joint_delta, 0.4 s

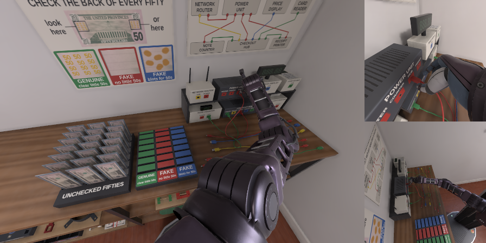R joints -37 60 69 77 25 -72 98, 202 -782 235, 50 -36 -78, -62 -79 -3, 13, tips 13 21 104, 13 59 105, 6 36 59, -8 34 51, -18 34 47. Torso joints 699. Base. Head -52 45. Camera 100 -69 622, 44 -56 -71, -79 -61 0

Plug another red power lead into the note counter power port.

R426337604723531574407499t499500500i500499500m500500504r500499503l501499502 E501500
